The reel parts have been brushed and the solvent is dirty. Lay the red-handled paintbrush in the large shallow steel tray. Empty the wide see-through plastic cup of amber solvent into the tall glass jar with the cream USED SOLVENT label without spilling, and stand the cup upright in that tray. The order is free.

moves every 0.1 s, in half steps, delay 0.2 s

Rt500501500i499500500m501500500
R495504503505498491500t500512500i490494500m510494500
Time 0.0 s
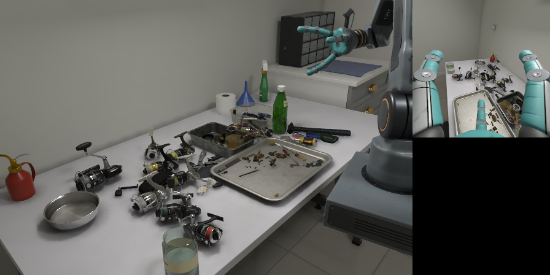C524 R579544516407507465470539587142t500418647i571541647m429541647e625485482

R486514509512498478500
R476522518519496466500t500511499i491495499m509495499
R466528523523496459500t500507499i491495499m509495499
R461532529525498458500t500506500i490495500m510495500
R454534531524498455500t500505500i490494500m510494500
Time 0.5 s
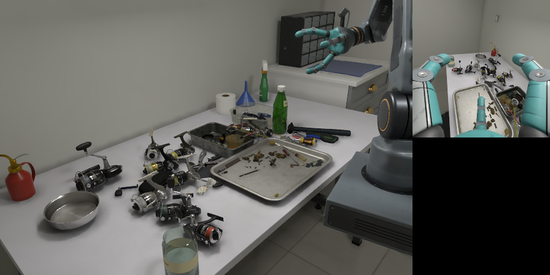C524 R576547518409523464474536590119t500432646i559534647m441534647e622484479

R449538533524500455500t500506500i489494500m511494500
R445538534524502455500t500507500i490494500m510494500
R441542536524502455500t500508500i490494500m510494500
R438544536524502455500t500508500i490494500m510494500
R437548535526502456500t500508500i490494500m510494500
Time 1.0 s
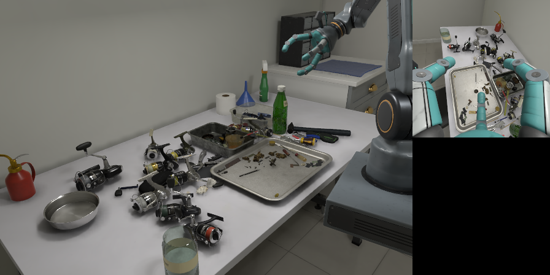C524 R566556524422555470483528595090t500442647i543525647m457525647e615482476

R435550533526504456500t500509500i490494500m510494500
R435554531526504456500t500509500i490494500m510494500
R435556531526504456500t500512500i490494500m510494500
R435560531527504457500t500512500i489494500m511494500
R436562529527502457500t500512500i489494500m511494500
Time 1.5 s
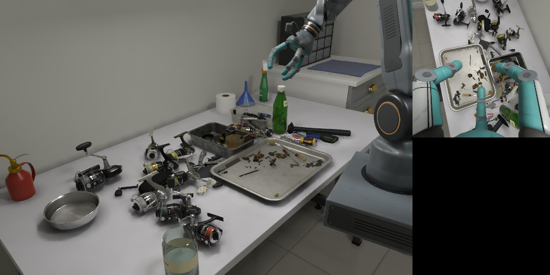C524 R554568531443580482491516598058t500456647i529517647m471517647e606482475

R438566528529502459500t500512500i490494500m510494500
R440570525530502460500t500512500i495497500m505497500
R445574526533502460500t500512500i496498500m504498500
R447576523533502460500t500504500i498499499m502499499
R453578522533500463500t500503498i493496497m507496497
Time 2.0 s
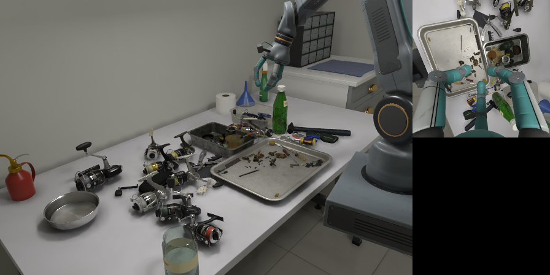C524 R543582538469595499494499600028t500475647i518510647m482510647e594485477

R459582522535498464500t500505500i499499500m501499500
R464584522536494465500t500505499i496497498m504497498
R469584523536492465500t500507498i493496497m507496497
R473582524536490468500t500499501i501501501m499501501
R479580524535488473500t500502500i498499500m502499500
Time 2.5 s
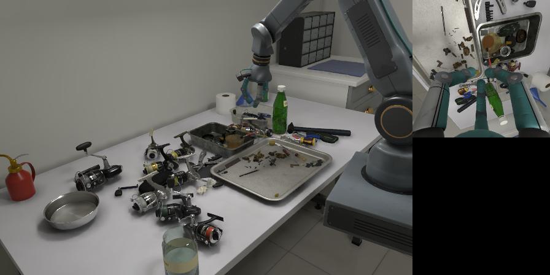C524 R535599543494597522489478597015t500482645i512507645m488507645e580492480

R484578524533486475500t500497502i505503503m495503503
R487574523530486478500t500500501i504502501m496502501
R490568520526486483500
R492562517523488486500
R494550513516490491500
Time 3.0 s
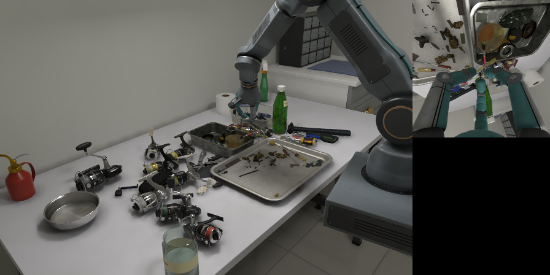C524 R532614548507590542476461589020t500481647i515509646m485509646e567501484

R494540510
R496526507
hold
hold
hold
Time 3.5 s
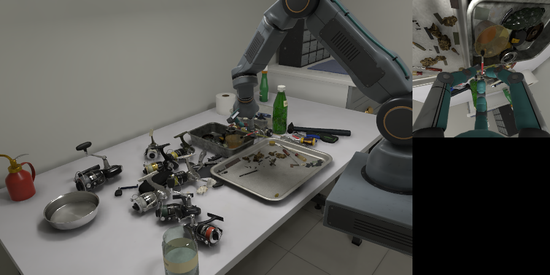C524 R531622551509587549470456585021t500481647i516509646m484509646e562507486

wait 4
R503496500
hold
hold
hold
R501502501
R505522518
R509542535501498499500
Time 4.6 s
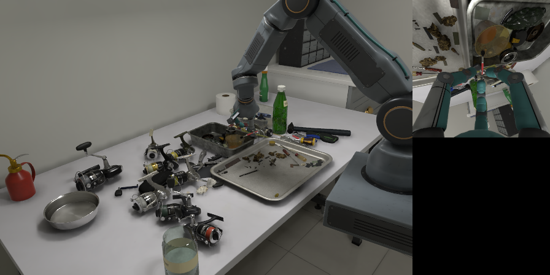C524 R531622551509587549470456585021t500481647i516509646m484509646e562507486

R511554545
R511554542
R507544531
R507534522
R504522514
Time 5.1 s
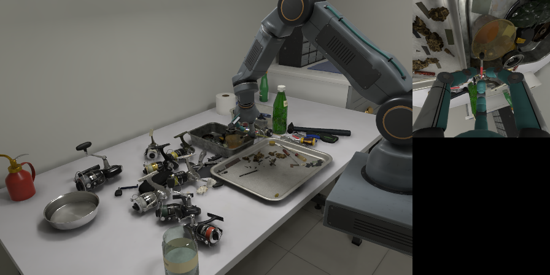C524 R533630557510587549469456584021t500481647i516509646m484509646e560514493

R502514510
hold
hold
hold
hold
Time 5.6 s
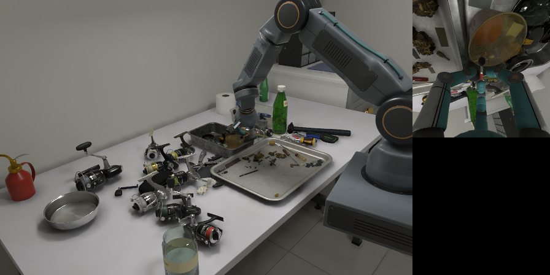C524 R533635560510587549469456584021t500481647i516509646m484509646e559517495

Rt500504501i497498500
hold
Rt500504500
Rt500506499i497498500
Ri497498500
Ri496498500
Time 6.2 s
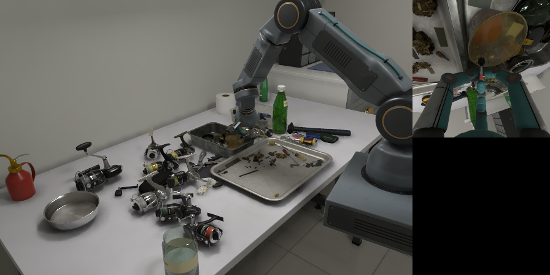C524 R533635560509586549469455584015t500486647i513507646m484509646e559517495

Ri496498499
Ri495498499
Ri495497498
Rt500502499i495497498
Ri495496498
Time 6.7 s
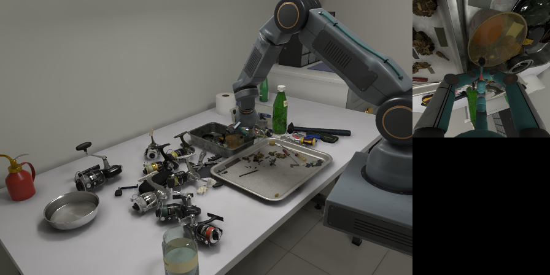C524 R533635560509586549469455584009t500489647i507505646m484509646e559517495

Rt500503499i496495498
Rt500503499i496494497
Ri496493496
R500496500i496492496
R499492501i496492496
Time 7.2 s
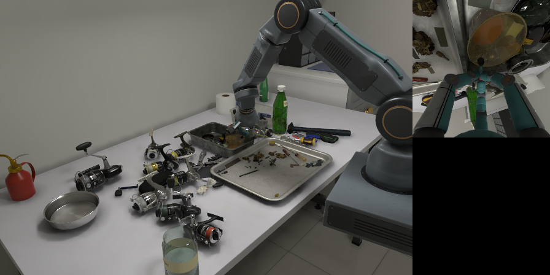C524 R533635560509586549469455584007t500490647i505504645m484509646e559517495

R499480501
R500466500
R505452497
R514440491
R520436486
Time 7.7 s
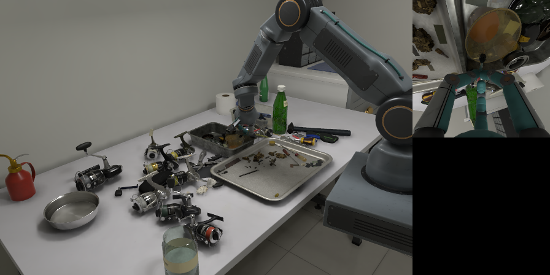C524 R533630560509586549469455584007t500490647i506501645m484509646e561514494

R524442482
R522458485
hold
R507488495
hold
